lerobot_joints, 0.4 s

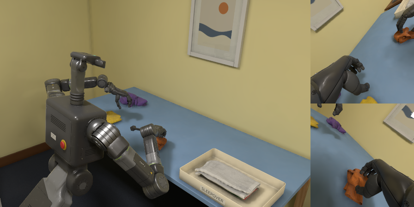R joints 36 31 -40 125 -162 68 -149, 498 -69 832, 34 16 -93, 84 40 38, 38, tips 15 20 124, 21 73 126, 4 73 125, -12 73 121, -27 76 109. L joints 85 71 -73 111 82 -50 9, 524 270 922, 15 -9 -98, -83 52 -18, 44, tips 15 -17 124, 21 -76 125, 4 -76 125, -13 -76 122, -28 -79 110. Torso joints 209. Base. Camera -576 -1152 1721, 64 66 -40, 73 -69 3
{"right_j1.pos": 35.7, "right_j2.pos": 30.9, "right_j3.pos": -40.0, "right_j4.pos": 124.6, "right_j5.pos": -162.1, "right_j6.pos": 67.8, "right_j7.pos": -148.8, "right_grip.pos": 40, "right_thumb_x.pos": 15.0, "right_thumb_y.pos": 20.3, "right_thumb_z.pos": 124.3, "right_index_x.pos": 21.1, "right_index_y.pos": 73.5, "right_index_z.pos": 125.8, "right_middle_x.pos": 4.4, "right_middle_y.pos": 73.4, "right_middle_z.pos": 124.8, "right_ring_x.pos": -12.4, "right_ring_y.pos": 73.4, "right_ring_z.pos": 121.3, "right_little_x.pos": -27.3, "right_little_y.pos": 75.8, "right_little_z.pos": 109.2, "left_j1.pos": 85.4, "left_j2.pos": 71.2, "left_j3.pos": -73.2, "left_j4.pos": 110.7, "left_j5.pos": 82.1, "left_j6.pos": -49.8, "left_j7.pos": 8.6, "left_grip.pos": 46, "left_thumb_x.pos": 14.9, "left_thumb_y.pos": -17.4, "left_thumb_z.pos": 124.4, "left_index_x.pos": 21.1, "left_index_y.pos": -76.0, "left_index_z.pos": 125.5, "left_middle_x.pos": 4.2, "left_middle_y.pos": -76.4, "left_middle_z.pos": 125.4, "left_ring_x.pos": -12.9, "left_ring_y.pos": -76.3, "left_ring_z.pos": 121.5, "left_little_x.pos": -27.7, "left_little_y.pos": -78.6, "left_little_z.pos": 109.5, "t1.pos": 208.7, "forward.pos": 0.0, "left.pos": 0.0, "turn_left.pos": 0.0}

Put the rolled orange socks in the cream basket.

{"right_j1.pos": 41.1, "right_j2.pos": 31.4, "right_j3.pos": -41.2, "right_j4.pos": 125.4, "right_j5.pos": -156.3, "right_j6.pos": 75.8, "right_j7.pos": -147.7, "right_grip.pos": 40, "right_thumb_x.pos": 15.0, "right_thumb_y.pos": 20.4, "right_thumb_z.pos": 124.4, "right_index_x.pos": 21.1, "right_index_y.pos": 74.0, "right_index_z.pos": 125.0, "right_middle_x.pos": 4.4, "right_middle_y.pos": 73.5, "right_middle_z.pos": 124.7, "right_ring_x.pos": -12.3, "right_ring_y.pos": 73.5, "right_ring_z.pos": 121.2, "right_little_x.pos": -27.6, "right_little_y.pos": 76.1, "right_little_z.pos": 108.8, "left_j1.pos": 85.5, "left_j2.pos": 71.3, "left_j3.pos": -73.1, "left_j4.pos": 110.7, "left_j5.pos": 82.1, "left_j6.pos": -49.9, "left_j7.pos": 8.6, "left_grip.pos": 46, "left_thumb_x.pos": 15.1, "left_thumb_y.pos": -16.9, "left_thumb_z.pos": 124.3, "left_index_x.pos": 21.1, "left_index_y.pos": -76.2, "left_index_z.pos": 125.5, "left_middle_x.pos": 4.1, "left_middle_y.pos": -76.0, "left_middle_z.pos": 125.2, "left_ring_x.pos": -12.9, "left_ring_y.pos": -76.4, "left_ring_z.pos": 121.5, "left_little_x.pos": -27.6, "left_little_y.pos": -78.7, "left_little_z.pos": 109.5, "t1.pos": 207.9, "forward.pos": 0.1, "left.pos": 0.0, "turn_left.pos": 0.0}
